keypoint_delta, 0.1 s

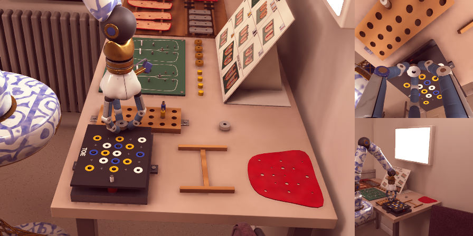R -104 636 860, 0 100 0, 38 0 -92, 23, tips 0 -19 146, 18 8 147, -16 12 147. Base. Camera 702, 3 58 81, 100 -4 0

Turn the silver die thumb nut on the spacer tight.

R499500499517500488481500512t500511495i483496493m515489492 B500500500
